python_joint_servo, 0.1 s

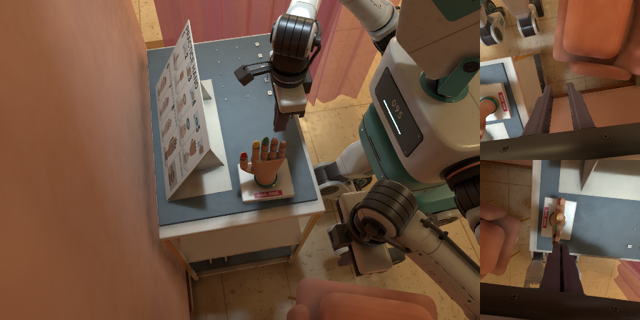R joints 134 6 -102 68 -47 102 65, 427 -9 1068, 0 -1 -100, -7 -100 1, 2. L joints 134 57 -100 105 121 -110 -132, 370 283 1020, -1 1 -100, 6 100 1, 25. Torso joints 217. Base. Camera 594 402 1742, -8 -45 -89, -98 20 -1
right.servo_j([2.346, 0.110, -1.781, 1.186, -0.818, 1.773, 1.138])
right.gripper.move(0.002)
left.servo_j([2.347, 0.990, -1.750, 1.838, 2.118, -1.921, -2.300])
left.gripper.move(0.025)
torso.move(0.217)
base.move(0.000, 0.000, 0.000)

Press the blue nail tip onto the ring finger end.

right.servo_j([2.337, 0.077, -1.776, 1.150, -0.824, 1.767, 1.134])
right.gripper.move(0.000)
